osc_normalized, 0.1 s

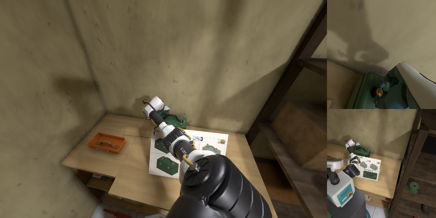R 477 -663 945, 0 0 -100, 20 -98 0, 11, tips 14 28 124, 16 63 124, 7 45 63, -10 42 56, -22 42 51. Base. Head -54 37. Camera 43 -77 1568, 46 -65 -60, -81 -58 0

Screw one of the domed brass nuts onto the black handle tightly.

[-0.001, 0.003, 0.000, -0.001, 0.003, 0.273, 0.78, 0.000, 0.000, 0.000, 0.000, 0.000, 0.000, 0.000, 0.000, 0.000, 0.002, -0.008, 0.007, 0.000, 0.000, 0.000, 0.000, 0.000, 0.000, 0.000, 0.000]
